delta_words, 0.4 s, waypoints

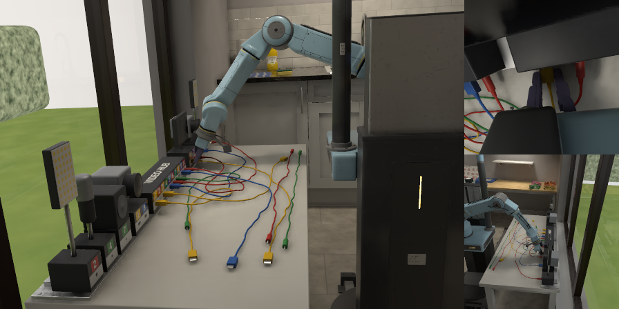R -150 431 1557, -40 91 6, 15 0 99, 18. Base. Camera 469, -2 26 97, 100 6 0

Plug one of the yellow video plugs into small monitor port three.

R right 2 tipaway 0 open 10 B499500500
